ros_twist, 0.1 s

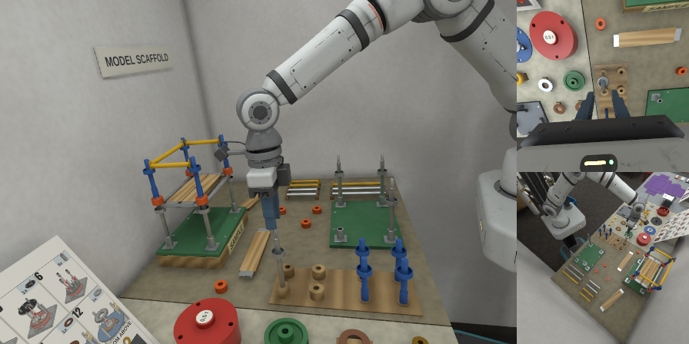R 549 386 1004, 0 0 -100, 27 -96 0, 32. Base. Camera 263 864 1317, 50 -79 -35, -86 -49 -14

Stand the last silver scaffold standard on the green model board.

twist: {linear: {x: 0.003, y: -0.004, z: -0.027}, angular: {x: 0.00, y: 0.00, z: 0.00}}
gripper: {position: 0.032}
cmd_vel: {linear: {x: 0.000, y: 0.000}, angular: {z: 0.00}}
